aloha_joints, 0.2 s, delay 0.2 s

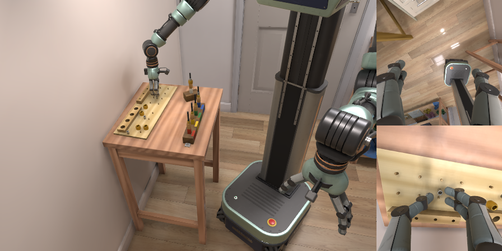R joints -20 47 60 65 -51 -70, 236 -599 50, 5 4 -100, 77 63 6, 21, tips 0 -20 146, 12 18 147, -12 18 147. L joints 22 15 86 15 -108 89, 524 334 269, 0 0 -100, 0 -100 0, 126, tips 0 75 145, 12 -74 147, -12 -74 147. Torso joints 938. Base. Camera 972 410 850, -52 -56 -65, -69 72 -6
[0.386, 0.265, 1.505, 0.260, -1.893, 1.553, 1.00, 0.000, 0.075, 0.145, 0.012, -0.074, 0.147, -0.012, -0.074, 0.147, -0.344, 0.819, 1.039, 1.135, -0.884, -1.217, 0.16, 0.000, -0.020, 0.146, 0.012, 0.018, 0.147, -0.012, 0.018, 0.147, 0.938, 0.000, 0.000, 0.000]

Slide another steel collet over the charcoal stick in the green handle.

[0.387, 0.265, 1.503, 0.260, -1.892, 1.552, 1.00, 0.000, 0.075, 0.145, 0.012, -0.074, 0.147, -0.012, -0.074, 0.147, -0.288, 0.778, 0.958, 1.112, -0.876, -1.272, 0.14, 0.000, -0.018, 0.145, 0.012, 0.016, 0.146, -0.012, 0.016, 0.146, 0.938, 0.000, 0.000, 0.000]
